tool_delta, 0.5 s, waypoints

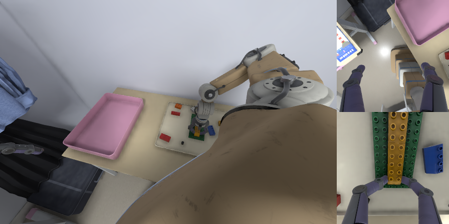R 176 620 338, 3 100 1, 97 -3 -24, 24, tips 0 -17 144, 0 24 145. L -408 301 56, 0 100 0, 71 0 71, 126, tips 0 75 146, 0 -74 147. Base. Head -45 51. Camera 1390, 0 78 63, 100 0 0

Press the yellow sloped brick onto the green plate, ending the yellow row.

R500500496500500500501t500498500i500502500 L500501500 B500500500
